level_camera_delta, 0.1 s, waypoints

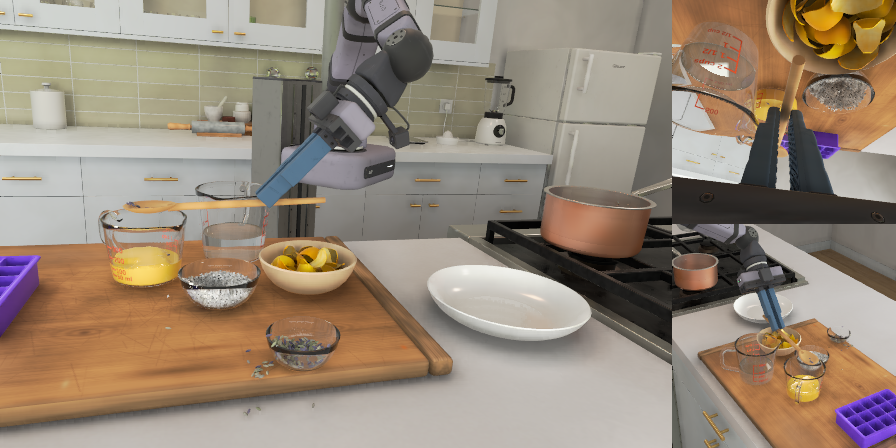R -85 159 687, -67 72 -18, 26 0 -97, 10. Camera 303, 2 27 96, 100 -6 0

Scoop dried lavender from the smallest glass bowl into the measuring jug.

R501499499500500501490
